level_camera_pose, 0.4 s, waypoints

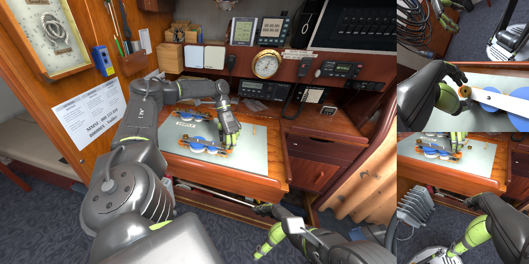R 155 464 165, -51 86 5, 29 12 95, 96, tips 15 -12 123, 21 106 124, 4 106 125, -13 107 122, -28 104 102. L 111 453 494, 1 100 0, -39 1 92, 35, tips 15 -22 124, 24 -72 125, 7 -72 125, -10 -41 65, -21 -39 60. Base. Head 59 38. Camera 528, 0 62 78, 100 0 0
R539616291449586505529512595096t500500500i500500500m500500500r500500500l500500500 L528613374501600500461501592035t500500500i500500500m500500500r500500500l500500500 B500500500 E500500

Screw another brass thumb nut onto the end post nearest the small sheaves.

L528613373500600501421499561028t501493499i500504499m500503499r500501500l500500499
